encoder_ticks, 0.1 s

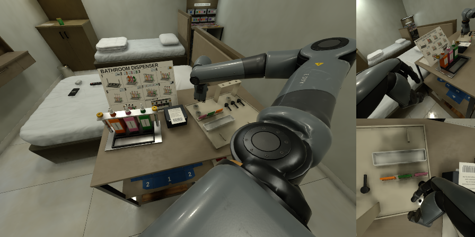R joints 71 105 -88 115 86 -68 -94, 478 -532 119, 37 -65 -67, -37 56 -75, 12, tips 16 26 123, 25 66 125, 6 44 75, -13 40 67. L joints 62 74 -33 69 121 -86 -28, 617 355 304, -16 -30 -94, -68 72 -12, 12, tips 17 -26 124, 25 -67 125, 6 -44 75, -13 -40 66. Torso joints 610. Base. Head -38 48. Camera 113 -48 563, 53 -41 -74, -62 -79 0
2860,3242,1044,3354,3028,1269,978,12,16,26,123,25,66,125,6,44,75,-13,40,67,2751,2892,1674,2838,3425,1065,1733,12,17,-26,124,25,-67,125,6,-44,75,-13,-40,66,610,0,0,2048,1616,2594

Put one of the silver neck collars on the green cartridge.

2733,3250,1164,3305,3159,1367,1140,12,16,25,123,26,66,125,6,44,75,-13,41,66,2752,2892,1674,2838,3425,1065,1733,12,17,-26,124,26,-66,125,6,-43,75,-13,-40,66,610,0,0,2048,1617,2594
